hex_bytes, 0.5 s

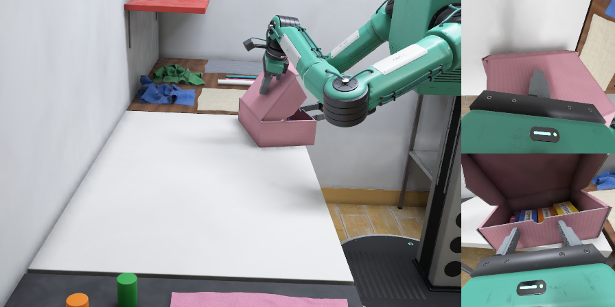R 264 509 1617, -96 17 -22, -23 0 97, 80. L 119 421 1563, -21 94 27, -1 -28 96, 0. Base. Camera 570, 2 38 93, 100 -4 0

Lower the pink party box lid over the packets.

8167E589276580981046D800800800800800800FF5800800800
